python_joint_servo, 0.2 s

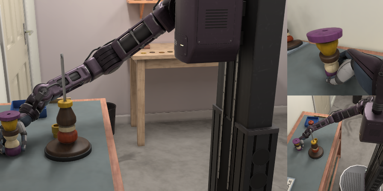R joints 50 16 -62 48 -91 25 -165, 630 16 893, -4 71 -70, 100 6 0, 40, tips 13 10 105, 20 63 106, 5 63 106, -8 34 56, -18 33 50. Torso joints 770. Base. Camera 477 1033 1359, -22 -93 -30, -97 23 0
arm.servo_j([0.872, 0.271, -1.086, 0.845, -1.594, 0.442, -2.887])
arm.gripper.move(0.040)
arm.move_thumb(0.013, 0.010, 0.105)
arm.move_index(0.020, 0.063, 0.106)
arm.move_middle(0.005, 0.063, 0.106)
arm.move_ring(-0.008, 0.034, 0.056)
arm.move_little(-0.018, 0.033, 0.050)
torso.move(0.770)
base.move(0.000, 0.000, 0.000)

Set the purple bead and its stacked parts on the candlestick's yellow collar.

arm.servo_j([0.872, 0.272, -1.086, 0.846, -1.595, 0.442, -2.885])
arm.gripper.move(0.025)
arm.move_thumb(0.013, 0.014, 0.104)
arm.move_index(0.020, 0.061, 0.105)
arm.move_middle(0.005, 0.060, 0.105)
arm.move_ring(-0.008, 0.033, 0.055)
